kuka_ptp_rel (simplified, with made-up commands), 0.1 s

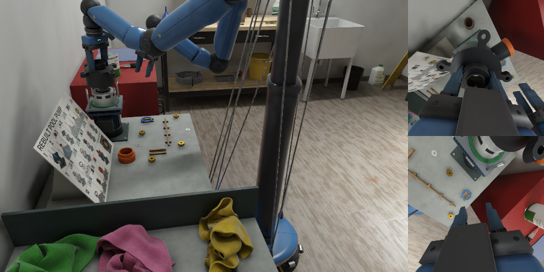R joints -6 5 122 0 -109 -69, 494 -175 264, 31 4 -95, 92 -27 29, 45. L joints -25 50 63 0 -110 -2, 641 -47 330, 5 -2 -100, -46 -89 -1, 58. Torso joints 768. Base. Camera 49 1148 724, 10 -86 -50, -99 -12 1

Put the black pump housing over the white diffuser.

R: PTP_REL {A1 0.10, A2 -0.03, A3 0.02, A4 0.06, A5 0.02, A6 -0.06}
L: PTP_REL {A1 -0.06, A2 -0.07, A3 -1.25, A4 0.02, A5 1.05, A6 0.02}
L: GRIP(48.7)
